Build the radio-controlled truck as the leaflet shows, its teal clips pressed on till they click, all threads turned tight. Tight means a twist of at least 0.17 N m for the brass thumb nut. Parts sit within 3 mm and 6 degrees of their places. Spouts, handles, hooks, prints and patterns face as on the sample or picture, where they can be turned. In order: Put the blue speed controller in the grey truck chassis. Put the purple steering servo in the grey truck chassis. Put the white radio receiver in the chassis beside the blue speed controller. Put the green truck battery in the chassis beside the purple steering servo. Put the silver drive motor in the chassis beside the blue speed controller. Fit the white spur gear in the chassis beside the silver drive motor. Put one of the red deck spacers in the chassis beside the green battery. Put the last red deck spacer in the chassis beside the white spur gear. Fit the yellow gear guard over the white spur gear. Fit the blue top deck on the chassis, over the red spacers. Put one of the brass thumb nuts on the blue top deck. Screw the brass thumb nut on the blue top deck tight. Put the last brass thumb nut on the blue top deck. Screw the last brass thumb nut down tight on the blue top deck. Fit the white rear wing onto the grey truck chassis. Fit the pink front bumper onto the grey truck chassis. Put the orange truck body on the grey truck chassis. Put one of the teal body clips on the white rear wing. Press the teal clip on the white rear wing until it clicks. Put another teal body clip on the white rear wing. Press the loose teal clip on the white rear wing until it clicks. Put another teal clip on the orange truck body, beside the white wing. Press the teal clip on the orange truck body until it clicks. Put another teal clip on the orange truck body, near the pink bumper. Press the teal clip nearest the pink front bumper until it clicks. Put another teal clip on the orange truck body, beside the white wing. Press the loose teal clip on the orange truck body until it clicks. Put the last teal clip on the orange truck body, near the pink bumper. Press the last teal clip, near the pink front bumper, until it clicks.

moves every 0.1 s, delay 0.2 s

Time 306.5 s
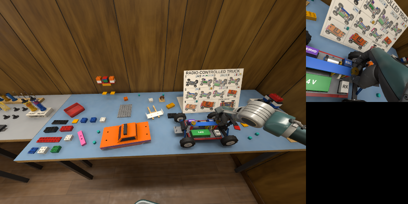C542 R592613339501600504530496595016t514531624i523563626m506562625r490543556l478542551e624552241

hold
hold
Rt504512496i499494498m500497498
R498499500500499500500t501504499i500498499m500499499
R498499500500498500500t500499500i500501500m500501500
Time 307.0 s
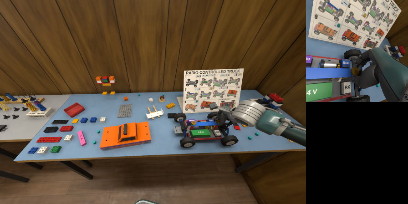C542 R592613339502600504544496590016t514531624i524562625m506562625r490543556l478542551e623552244

R498499500499496500500t500499500i500502500m500501500
R499499499499488500500t500499500i500502500m500502500
R499499499500477500500t501498500i500503500m500503500
R500499498500468500500t501496500i500505500m500505500r500499502l500499501
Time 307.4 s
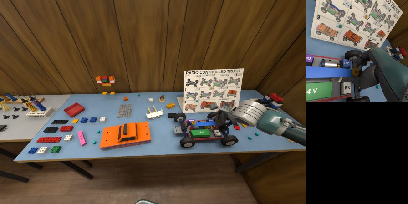C542 R591613339502600504540496592020t513528624i524564625m506563625r490543556l478542551e623552244

R500499498500464500500t501496500r500499504l500499503
R500499499500463500500t501498500r500497504
R499499500500463500500i499501500r500499506l501498506
R499498500500463500500r500499503l500500503
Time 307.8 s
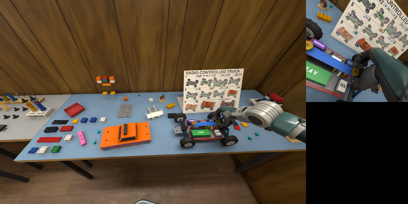C542 R592613339500600504495496600029t514524624i524568625m506568625r490542558l478541553e625553237

R499498500500463500500r500500502l500500503
R499498499501462500500r500500502l500500502
R499498499501460500500l501499503
R498498499500455500500r500500502
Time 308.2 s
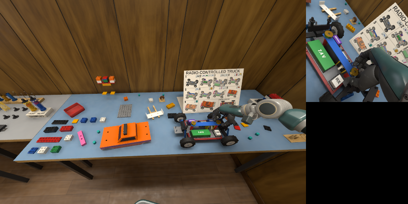C542 R592612339498600503446497584029t515524624i523569625m506569625r490540562l478540557e624553238

R498499500500450500500r500500502
R498500500500447500500
R499500500500446500500
R498500499500446500500e475502552
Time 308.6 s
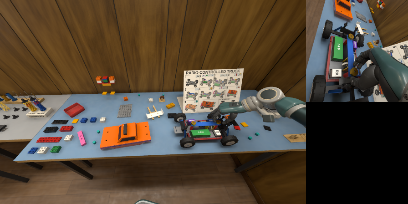C542 R592612339497600502406496533029t515524624i523569625m506569625r490540565l479539560e622556250

R498500499500446499500
R499499500500446499500e468495547
R499500500500446498500
R499500500500446498500e470493535
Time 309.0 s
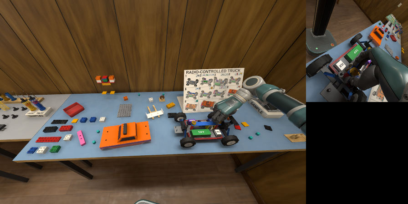C542 R591611339496600500409496458029t515524624i523569625m506569625r490540566l479539560e612557270

R499501499500446498500
R499500499500452498500
R499500498499461498500e484479515
R500499498499475499500
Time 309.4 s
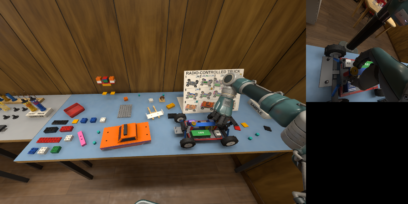C542 R591613339497600498463497407029t515524624i523569625m506569625r490540566l479539560e601555284

hold
hold
R499500499
hold
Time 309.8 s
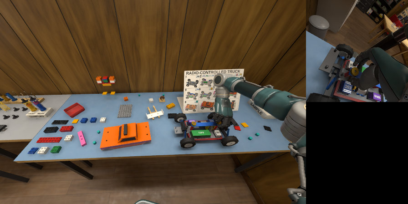C542 R592613339499600497492497400029t515524624i523569625m506569625r490540566l479539560e598549287

Rt500505500i500495500m500495500
hold
R499499499500501500500t500505500i500495500
R499499499500502500500t500504500i500495500m500495500
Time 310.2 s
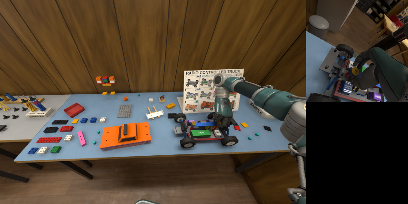C542 R591613339499600497492497400025t515527624i523567625m506566625r490540566l479539560e598550287

Rt500504500i500499500m500501500
R499500500501502499500t501502499i500498499m500499499
R499500500501509499500t501509497i499495498m500496498r500500498l500500498
R499500499500519500500t502514495i499491497m500491496r500500497
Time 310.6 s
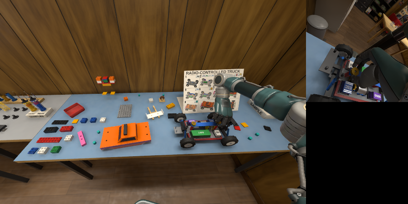C542 R591613339499600497490497401020t515530625i524564626m506565626r490540566l479539560e598550287

R500499499500532501500t501509497i499493498m500493498l501500497e506505494
R499499499500544500500r500500497l501501497
R499499498500551500500t502509498r500500497
R499499498500553500500t502511497i498493498r500500497l500500498e525503471
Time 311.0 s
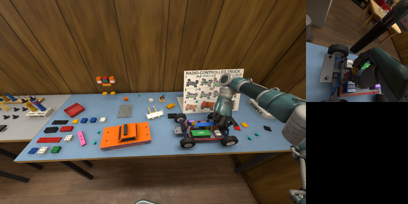C542 R592614339499600498457497410017t514532623i524563625m507564625r490540563l479539557e599551286

R499499498501554500500r500500497l500500498
R499499498501554500500t502513496i498492498m499493497l500500498e530498458
R499499498500553501500t502515496r500501497l500501498
R499499499500553500500l500501498
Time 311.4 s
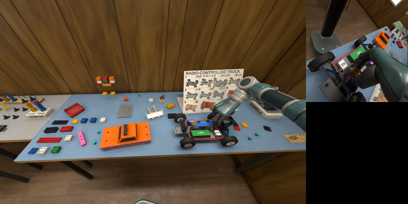C542 R592614339497600500406497465017t515531624i524563625m507563625r491540559l479540554e609552274

R498499499500554500500l500501498e522497449
R498499499501554500500r499501499
R498499499501549500500e512493458
R498500499501543500500e507489468
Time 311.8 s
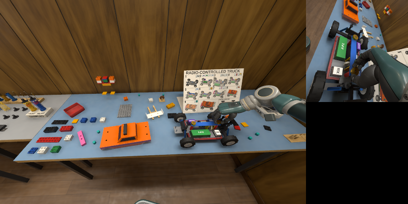C542 R592614339497600501408497540016t515532624i523563625m506563625r491541557l479541552e620551254

R498500500500540500500r500502499l500501499
R498500500500537500500
R498500499500534500500
R498500499500533500500e502504491
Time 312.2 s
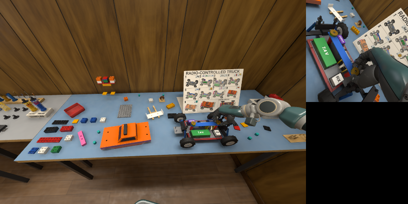C542 R592614339499600503448497585016t515531624i523563625m506562625r490543556l478542551e624547241

R498500500500534500500e502513496
R498500500500536500500e501515502
R499499500501538500500e500514507
R499499500501537499500e499515513
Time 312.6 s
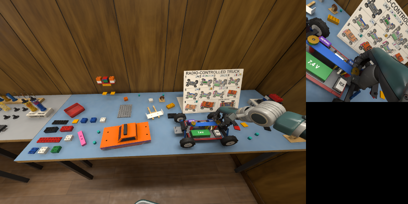C542 R592614339500600503493497600016t514531624i523563625m506563625r490543556l478542551e624548238

R499499500500533499500
R499499501500522500500
R499499500500510500500
R500499500
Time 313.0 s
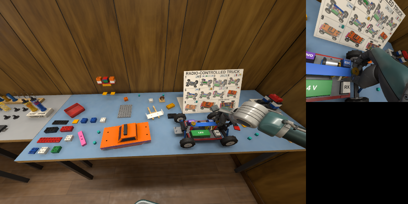C542 R591614339502600504540496592016t514531624i523562625m506563625r490543556l478542551e624553242

hold
Rt503514496i499493498m500495498
Rt501506498i500497499m500498499
Rt499500500i500501500m500501500
R499499500500499500500t500499500
R499499499500498500500t500499500i500502500m500502500
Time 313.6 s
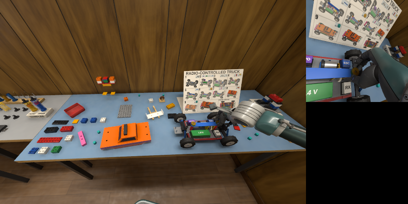C542 R592614339502600504544496590017t514530624i524562625m506563625r490543556l478542551e623554244

R499499499500490500500t500499500i500503500m500503500
R499499499500480499500t500497500i500504500m500504500
R499499498500471500500t500496500i500504500
R499500498499465500500m500501500
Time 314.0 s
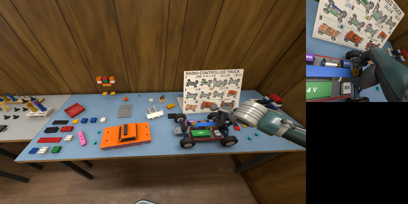C542 R592614339501600504535496594023t514528624i524565625m506566625r490543556l478542551e624554243

R500499499500463500500t501499500m500501500r500498504l500499503
R500498500500463500500
R500498500500464500500r500498507l501498506
R499498499501463500500t501500500m501501500r500500504l500499503
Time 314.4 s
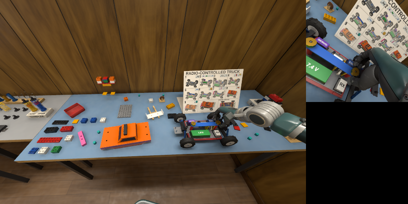C542 R592614339500600503487497599029t514525624i524568625m506568625r490542558l478541552e625554237

R498498499501462500500r500500504l500500503
R499498499500460500500r500500502l500500502
R498499500500457500500r500500502
R498499500500452500500r500500502
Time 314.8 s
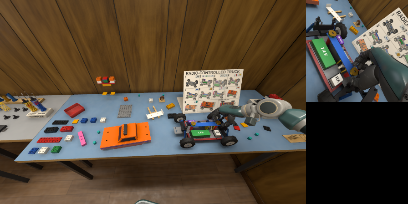C542 R592613339498600503438497579029t515525624i524568625m506569625r490541563l478540557e624555239

R498499500500449500500l501500501
R499499500500448500500r500499501
R499500499500448500500
R498500499500448500500l500499501e473498552
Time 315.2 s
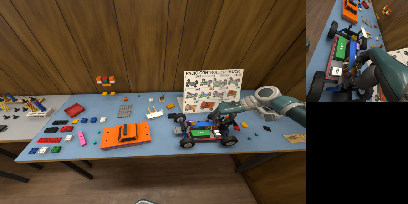C542 R592613339497600501403496522029t515525624i524568625m507569625r490541565l479540558e620558253

R498500499500447499500
R499500500500447498500e469494544
R499501500500448498500
R500500500500448498500e473490532
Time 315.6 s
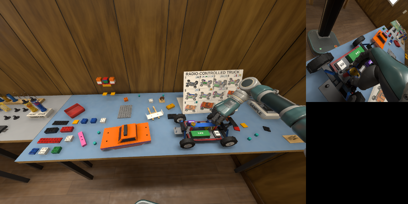C542 R591614339496600499414496450029t515525624i524568625m507569625r490540566l479539559e610559273

R499499499500453499500
R499500498499461499500
R500500498499474499500e488484510
R500499499500488499500
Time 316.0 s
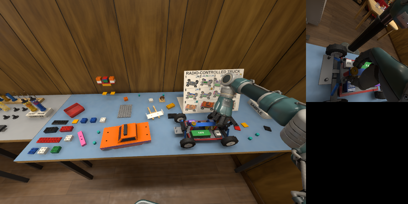C542 R591613339498600498466497406029t515525624i524568625m507569625r490540566l479539559e601555285

hold
hold
hold
R498499499500501499500t500505500i500495500m500496500
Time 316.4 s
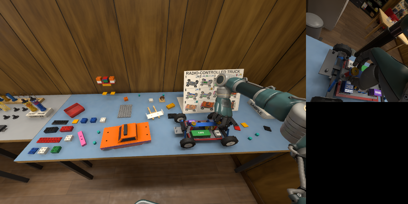C542 R592613339499600497482497402029t515525624i524568625m507569625r490540566l479539559e598550287

hold
R498499499500502500500t500505500i500495500m500496500
Rt500505500i500495500m500496500
R499500499500502500500i500499500m500496500
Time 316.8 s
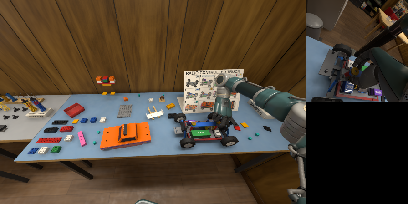C542 R591613339499600497481497402021t515529624i524565625m507566625r490540566l479539559e598550287

R499500499500503500500t500503499i500498499m500499500
R499500499500512500500t501509497i499495498m499497498r500500498l500500499
R499500499501524500500t502515495i499492497m499494497r500500497l501500497
R500499499501537500500t501511497i499494499m500495498
